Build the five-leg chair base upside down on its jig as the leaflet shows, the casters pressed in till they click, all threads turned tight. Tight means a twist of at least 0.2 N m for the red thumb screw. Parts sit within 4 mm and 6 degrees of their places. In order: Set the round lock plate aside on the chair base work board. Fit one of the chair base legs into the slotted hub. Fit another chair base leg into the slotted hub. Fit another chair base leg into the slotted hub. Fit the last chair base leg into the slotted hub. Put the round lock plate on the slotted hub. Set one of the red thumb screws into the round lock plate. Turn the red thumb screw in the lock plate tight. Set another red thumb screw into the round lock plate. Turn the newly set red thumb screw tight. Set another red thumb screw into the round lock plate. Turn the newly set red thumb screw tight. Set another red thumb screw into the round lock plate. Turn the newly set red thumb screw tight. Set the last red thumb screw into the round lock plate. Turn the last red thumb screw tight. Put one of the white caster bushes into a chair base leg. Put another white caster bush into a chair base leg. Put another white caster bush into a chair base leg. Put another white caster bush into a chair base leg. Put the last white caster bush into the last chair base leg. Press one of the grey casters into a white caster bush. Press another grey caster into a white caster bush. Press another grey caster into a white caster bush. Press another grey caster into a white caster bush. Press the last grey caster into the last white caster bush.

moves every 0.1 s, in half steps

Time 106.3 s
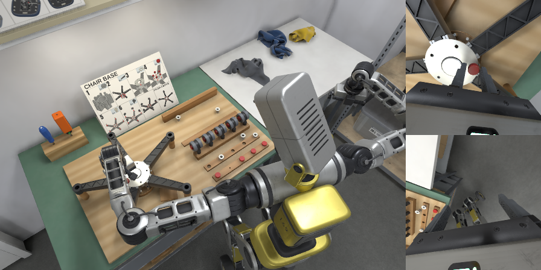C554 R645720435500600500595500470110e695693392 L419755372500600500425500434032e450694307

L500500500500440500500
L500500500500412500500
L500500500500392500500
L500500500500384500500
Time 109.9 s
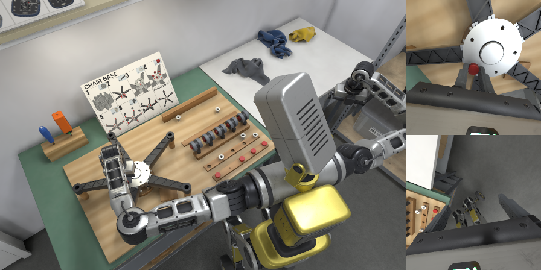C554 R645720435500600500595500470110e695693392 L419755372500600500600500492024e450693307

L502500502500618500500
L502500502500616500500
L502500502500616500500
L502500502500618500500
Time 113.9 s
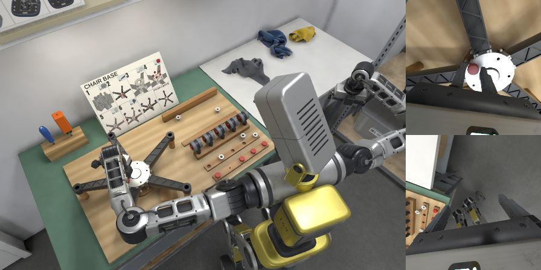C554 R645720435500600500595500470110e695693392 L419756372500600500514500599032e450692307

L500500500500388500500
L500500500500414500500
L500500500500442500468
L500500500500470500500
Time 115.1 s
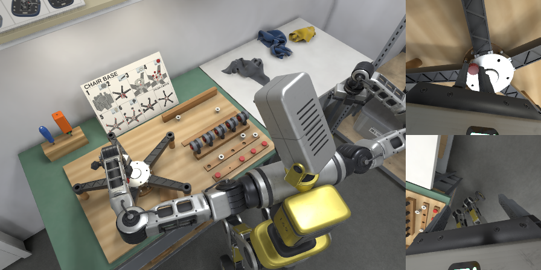C554 R645720435500600500595500470110e695693392 L419756372500600500530500595024e450692307

L500500500500616500500
L500500500500616500500
L500500500500618500500
L500500502500618500500
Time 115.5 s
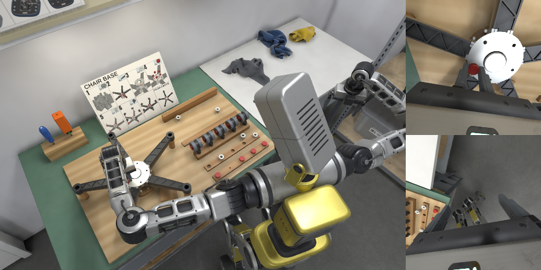C554 R645720435500600500595500470110e695693392 L419756372500600500593500536024e450692307

L500500502500618500500
L500500502500618500500e498506498
L502500500500618500500
L502500500500616500500
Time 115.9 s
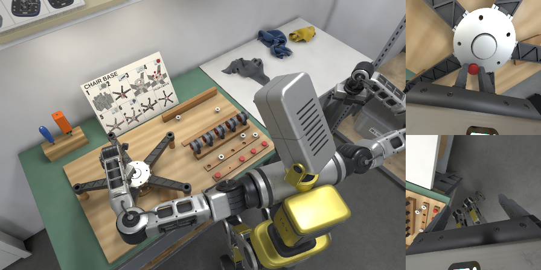C554 R645720435500600500595500470110e695693392 L419756372500600500587500450024e450692307

L502500500500616500500
L502500502500618500500
L502500502500618500500
L502500500500618500500
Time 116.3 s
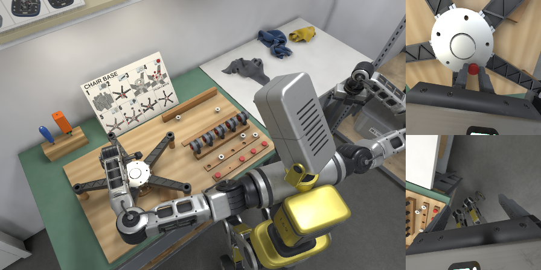C554 R645720435500600500595500470110e695693392 L419756372500600500515500401024e450692307

L502500500500618500500
L502500500500618500500
L502500500500612500500
L502500500500588500500
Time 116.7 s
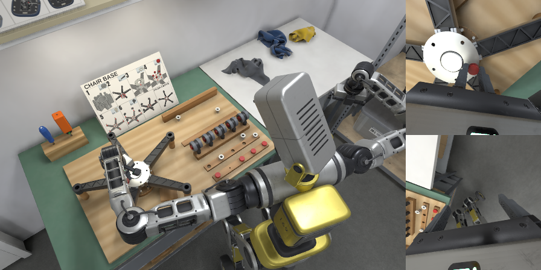C554 R645720435500600500595500470110e695693392 L419756372500600500442500418024e450692307

L502500500500558500500
L502500500500528500500
L502500500500508500500
hold
hold
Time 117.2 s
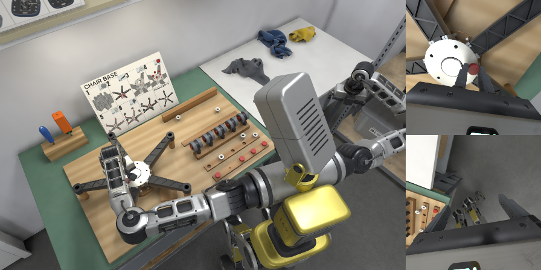C554 R645720435500600500595500470110e695693392 L419756372500600500422500437024e450692307

L502500500500500500510
L502500500500500500508
hold
hold
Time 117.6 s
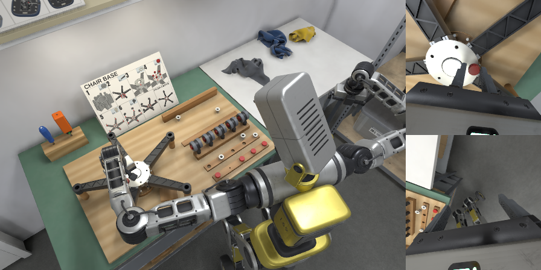C554 R645720435500600500595500470110e696693392 L419756372500600500422500437032e450692307

L498500500500484500500
L498500500500454500500
L500500500500424500500
L500500500500402500500
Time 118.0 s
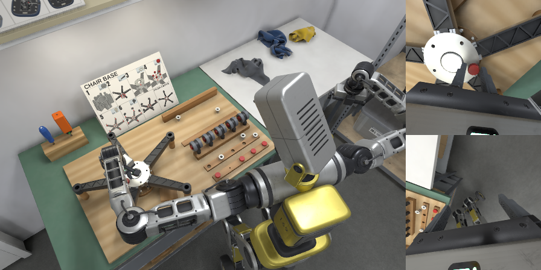C554 R645720435500600500595500470110e695693392 L419756372500600500447500415032e450692307

L500500500500388500500
L500500500500384500500
L500500500500382500500
L500500500500382500500
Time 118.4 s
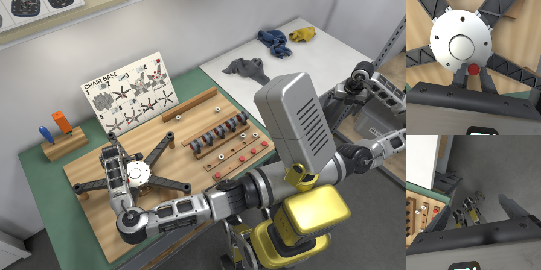C554 R645720435500600500595500470110e695693392 L419756372500600500531501405032e450692307

L500500500500384500500
L500500500500384498500
L500500500500382498500
L502500500500382500500
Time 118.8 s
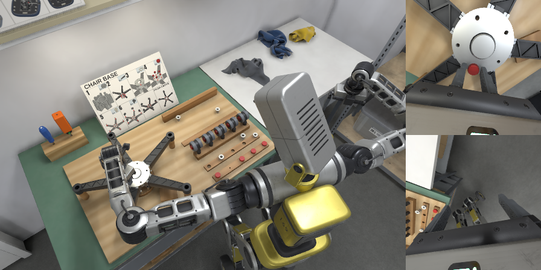C554 R645720435500600500595500470110e695693392 L419756372500600500593500464032e450692307

L500500500500382500500e498506500
L500500500500384500500
L500500500500384500500
L500500500500382498500
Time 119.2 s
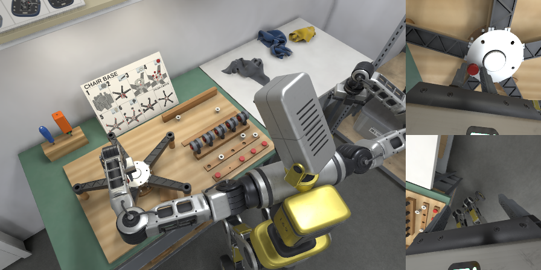C554 R645720435500600500595500470110e695693392 L419756372500600500586500550032e450692307

L500500500500382500500
L500500500500384500500
L500500500500384500500
L500500500500382500500
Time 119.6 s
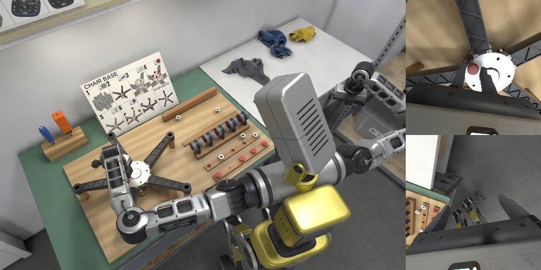C554 R645720435500600500595500470110e695693392 L419756372500600500515500599032e450692307

L500502500500398500500
L500500500502428500500
L500500500502458500468
L500500500500482500500
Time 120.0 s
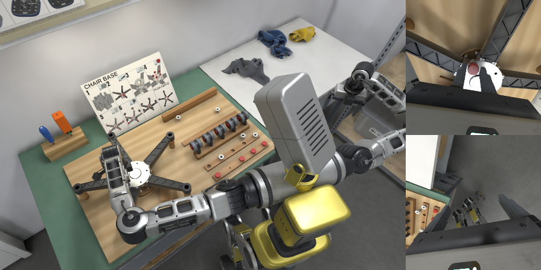C554 R645720435500600500595500470110e695693392 L419756372500600500458500591024e450692307

hold
hold
L500500500500516500500
L500500500500542500500
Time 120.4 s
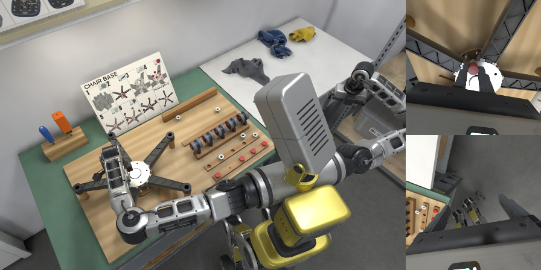C554 R645720435500600500595500470110e695693392 L419756372500600500461500592024e450692307

L500500500500572500500
L500500500500594500500
L500500500500606500500
L500500500500610500500
